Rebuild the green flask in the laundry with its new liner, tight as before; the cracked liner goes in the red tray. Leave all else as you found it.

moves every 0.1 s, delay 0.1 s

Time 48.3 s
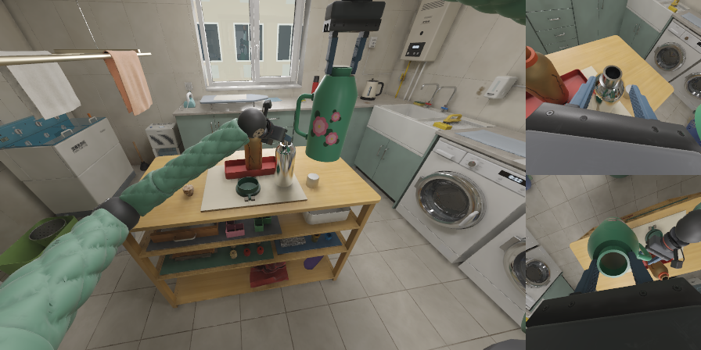C535 R547512383500600500400500495052e649497321 L518573423551551569580500440060e386601341 E492535

L514514521
L513512518
L509508513
L505504507
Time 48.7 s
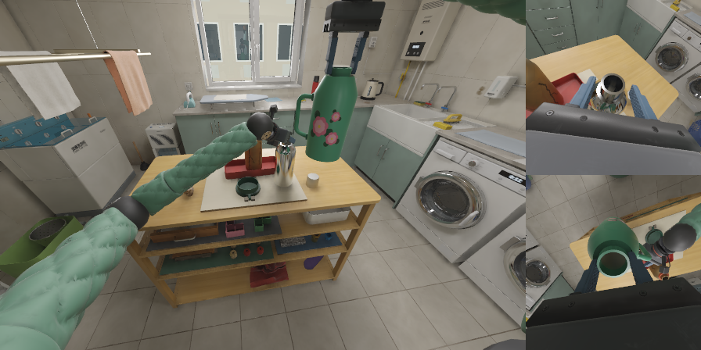C535 R547512383500600500400500495052e649497321 L524579431551551569580500440060e392602343 E492535

L502501503
hold
hold
L499498498500501500477
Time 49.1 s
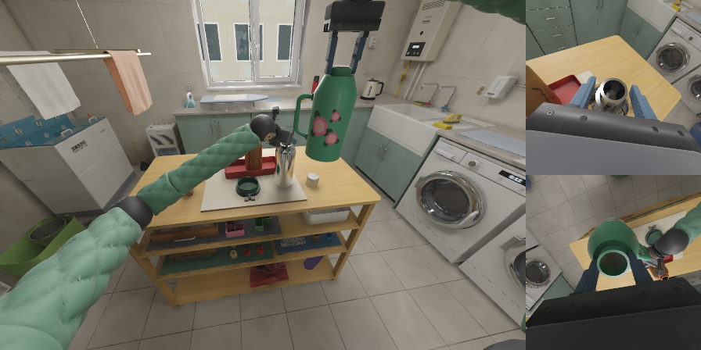C535 R547512383500600500400500495052e649497321 L526581434551551569580500440060e394602344 E492535

hold
L499498499
hold
L499497499
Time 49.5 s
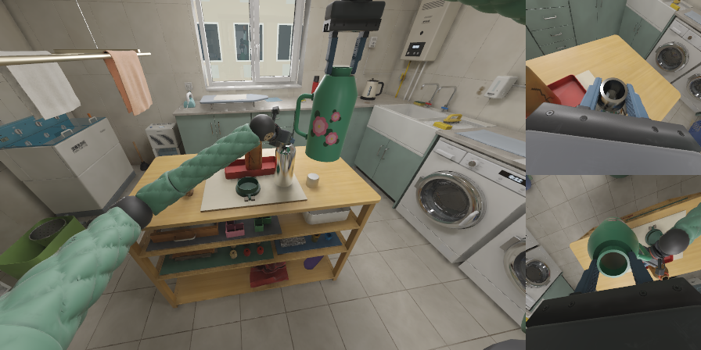C535 R547512383500600500400500495052e649497321 L526581434552551569580500440041e394602344 E492535

L499490499e506501502
L498480498
L491468496501499499500
L481461493501497499500
L465468488501496500500
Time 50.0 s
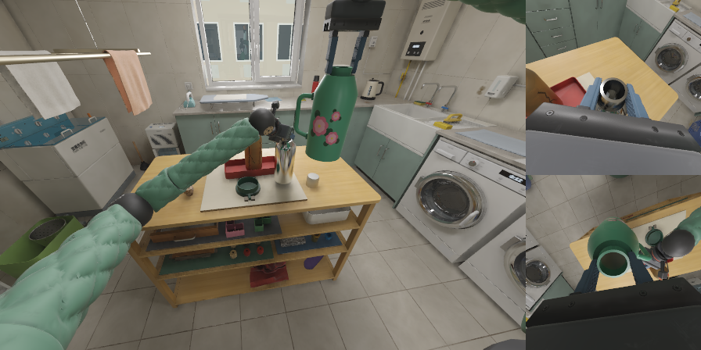C535 R547512383500600500400500495052e649497320 L524574434552551569580500440041e394599345 E492535

L452479485501495500500e469498488
L443487484500494500500e464504483
L443489484500493499500
L443489484500493499500
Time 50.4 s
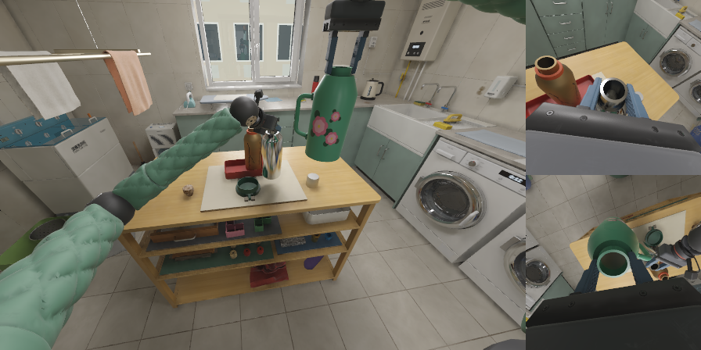C535 R547511383500600500400500495052e649497321 L506564428547551573584500446041e381596341 E492535

L446490484501494500500
L458500487501495500500
L471512491500496500500e482514483
L485518495
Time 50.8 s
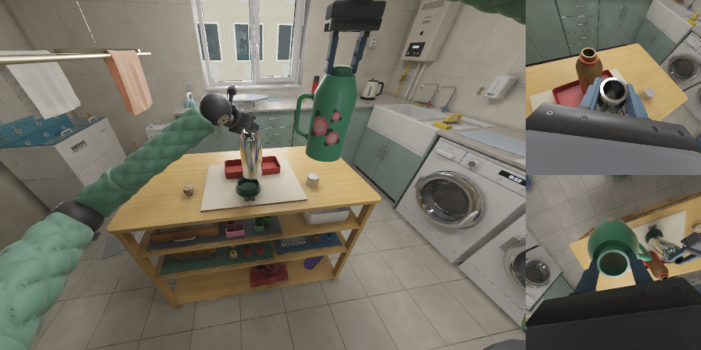C535 R547511383500600500400500495052e650497321 L485562423540550577589500454041e365595332 E492535

L494516498
L499514499
L499514498
L499516498
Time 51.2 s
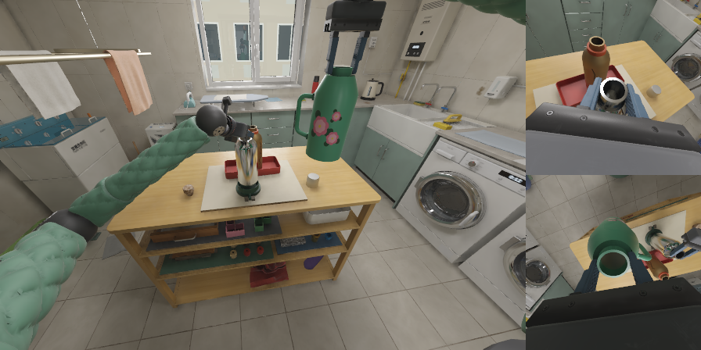C535 R547512383500600500400500495052e650497321 L481570422539551577589500455041e362600328 E492535

L499518498
L499514498
L499509498
L499504498
